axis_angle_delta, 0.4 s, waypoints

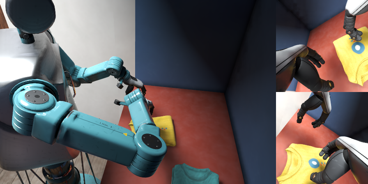R 428 -33 141, -1 -1 -100, 76 64 -2, 51, tips 15 14 124, 21 80 125, 4 80 126. L 434 118 140, -7 -2 -100, -100 -4 7, 52, tips 15 -13 124, 21 -80 125, 4 -80 126. Base. Camera 163 -708 886, 25 73 -63, 95 -32 1

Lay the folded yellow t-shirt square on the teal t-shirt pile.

right position: -0.5 -0.9 -3.2; rotation: 0.22 -0.20 0.96 11.1; gripper: 5.0; thumb: 0.0 0.1 0.0; index: 0.0 -0.1 0.0; middle: 0.0 0.0 0.0
left position: 0.9 -2.2 -3.2; rotation: -0.02 0.08 1.00 25.8; gripper: 5.0; thumb: 0.0 0.0 0.0; index: 0.0 0.1 0.0; middle: 0.0 0.0 0.0
base: 0.0 0.0 0.0
